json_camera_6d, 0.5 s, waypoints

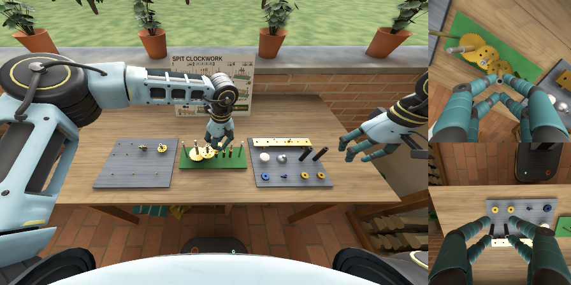R 407 30 414, 0 62 79, -100 0 0, 29, tips 19 -22 131, 19 22 131, -19 22 131, -19 -22 131. L 19 6 533, 0 61 79, 84 -42 33, 6, tips 19 11 131, 19 -11 131, -19 -6 130, -19 5 130. Base. Head 0 52. Camera 552, 0 -61 -79
{"right": {"position": [0.407, 0.030, 0.414], "rotation": [0.000, 0.788, -0.616, -1.000, 0.000, 0.001], "gripper": 0.029, "thumb": [0.019, -0.022, 0.131], "index": [0.019, 0.022, 0.131], "middle": [-0.019, 0.022, 0.131], "ring": [-0.019, -0.022, 0.131]}, "left": {"position": [0.019, 0.006, 0.533], "rotation": [-0.538, -0.666, 0.516, 0.843, -0.423, 0.334], "gripper": 0.006, "thumb": [0.019, 0.011, 0.131], "index": [0.019, -0.011, 0.131], "middle": [-0.019, -0.006, 0.130], "ring": [-0.019, 0.005, 0.130]}, "base": [0.000, 0.000, 0.000], "head": [0.001, 0.907]}

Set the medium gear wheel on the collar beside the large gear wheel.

{"right": {"position": [0.407, 0.030, 0.414], "rotation": [0.000, 0.788, -0.616, -1.000, 0.001, 0.002], "gripper": 0.029, "thumb": [0.019, -0.023, 0.131], "index": [0.019, 0.023, 0.131], "middle": [-0.019, 0.023, 0.131], "ring": [-0.019, -0.023, 0.131]}, "left": {"position": [0.019, 0.025, 0.558], "rotation": [-0.539, -0.667, 0.515, 0.842, -0.424, 0.333], "gripper": 0.008, "thumb": [0.019, 0.013, 0.131], "index": [0.019, -0.013, 0.131], "middle": [-0.019, -0.008, 0.130], "ring": [-0.019, 0.008, 0.130]}, "base": [0.000, 0.000, 0.000], "head": [0.000, 0.907]}
